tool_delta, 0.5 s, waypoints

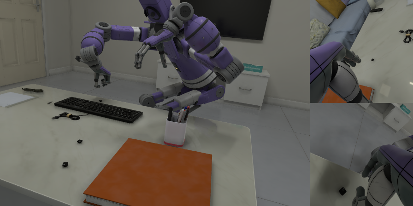R -267 354 1249, 0 100 0, 51 0 86, 12, tips 17 28 106, 17 66 108, 6 43 74, -10 40 66. L -1 146 894, 0 100 0, 90 0 43, 96, tips 15 12 123, 21 -106 124, 4 -106 125, -13 -107 122. Camera 890, 3 32 95, 100 -8 0

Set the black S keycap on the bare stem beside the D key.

R510504540500500542501t500500500i500500500m500500500r500500500 L500500500500500500500
